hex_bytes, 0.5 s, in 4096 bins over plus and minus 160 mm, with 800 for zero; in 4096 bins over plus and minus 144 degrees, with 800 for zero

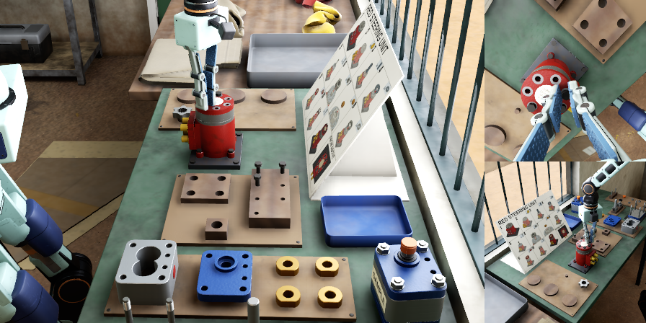R -87 558 1131, -1 100 1, -60 0 -80, 13. Base. Camera 1527, -1 53 85, 100 2 0

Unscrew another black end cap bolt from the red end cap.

7F97DD7FB7FC7FD683F7E800800800
